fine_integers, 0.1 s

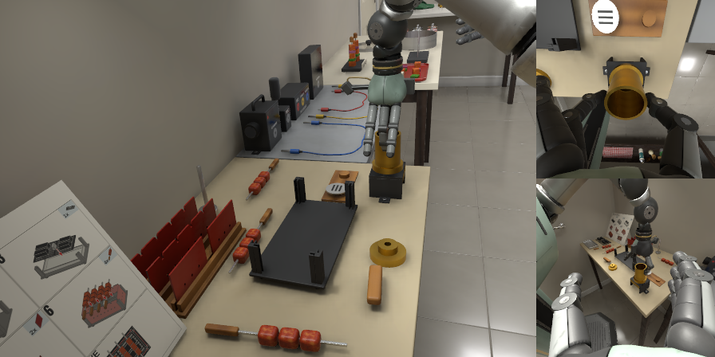R 364 -246 313, 22 96 -16, 97 -22 2, 126, tips 0 -75 145, 23 74 147, 0 74 147, -23 74 147. L 484 -19 132, -2 1 -100, 35 -94 -1, 50, tips 0 35 145, 23 -101 131, 0 -33 146, -23 -101 131. Base. Camera 28 764 515, 66 -60 -46, -71 -69 -12
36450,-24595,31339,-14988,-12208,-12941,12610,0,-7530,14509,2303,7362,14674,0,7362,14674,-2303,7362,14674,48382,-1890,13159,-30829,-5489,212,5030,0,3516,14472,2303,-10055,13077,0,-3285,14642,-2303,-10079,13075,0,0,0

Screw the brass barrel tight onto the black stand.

36466,-24553,31347,-14995,-12226,-12943,12610,0,-7528,14510,2303,7360,14675,0,7360,14675,-2303,7360,14675,48463,-1759,13191,-31304,2298,195,3428,0,1379,13928,2303,-9458,13574,0,-34,13546,-2303,-9433,13569,0,-2,0
